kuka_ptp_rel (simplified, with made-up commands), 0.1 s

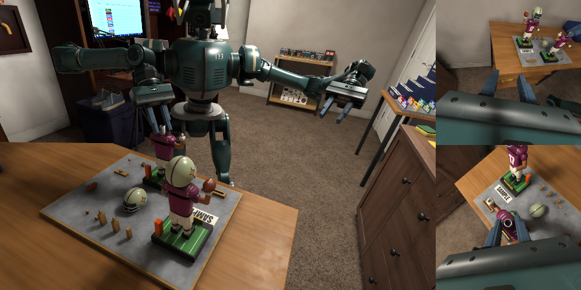R joints 98 53 -85 114 -101 70 37, 513 -155 1012, 52 26 -81, 46 -89 1, 28. L joints 53 68 -26 89 -69 73 -39, 534 347 1062, 51 -67 -54, -79 -61 -1, 40. Torso joints 326. Base. Camera 1091 -107 1306, -84 17 -51, 15 99 7

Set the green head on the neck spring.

R: PTP_REL {A1 0.31, A2 0.30, A3 0.22, A4 0.35, A5 0.38, A6 0.34, A7 0.00}
